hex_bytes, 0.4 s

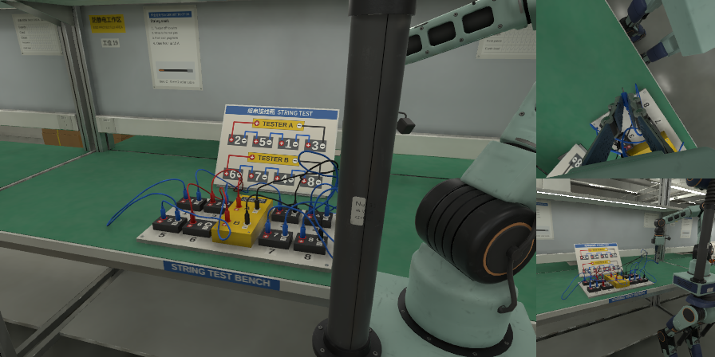R 209 320 702, 3 100 0, -58 2 -82, 12. Base. Camera 1357, 0 37 93, 100 1 0

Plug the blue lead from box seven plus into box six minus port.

432B128008316E1C31FFC800800800
